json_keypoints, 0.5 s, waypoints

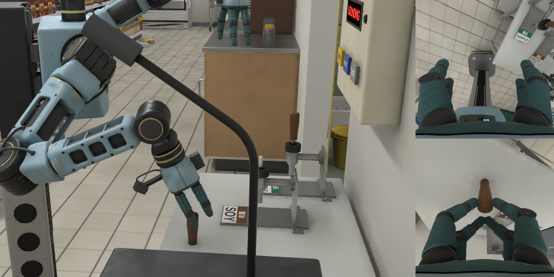R 260 -481 67, 41 0 -91, 0 100 0, 19, tips 19 -17 131, 19 19 131, -19 6 131, -19 -6 131. L 471 -40 358, 0 0 -100, 0 -100 0, 112, tips 19 66 131, 19 -66 131, -19 -66 131, -19 66 131. Base. Camera 21 -1416 548, 25 92 -32, 96 -26 0
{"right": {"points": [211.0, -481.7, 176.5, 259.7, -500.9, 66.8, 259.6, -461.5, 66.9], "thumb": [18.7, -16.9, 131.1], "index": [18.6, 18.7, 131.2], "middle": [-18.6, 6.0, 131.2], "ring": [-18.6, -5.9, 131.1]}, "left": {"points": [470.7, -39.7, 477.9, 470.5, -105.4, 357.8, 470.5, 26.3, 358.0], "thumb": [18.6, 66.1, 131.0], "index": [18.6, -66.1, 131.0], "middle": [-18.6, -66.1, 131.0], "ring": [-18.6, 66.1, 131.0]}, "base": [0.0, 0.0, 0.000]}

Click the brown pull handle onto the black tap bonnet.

{"right": {"points": [213.4, -481.1, 193.9, 262.1, -491.6, 84.2, 262.1, -469.7, 84.3], "thumb": [18.7, 11.4, 115.3], "index": [18.6, -23.3, 102.2], "middle": [-18.6, -35.2, 96.5], "ring": [-18.6, 35.3, 96.5]}, "left": {"points": [470.7, -39.9, 477.9, 470.6, -105.4, 357.7, 470.6, 26.3, 358.1]}, "base": [0.0, -0.1, 0.000]}
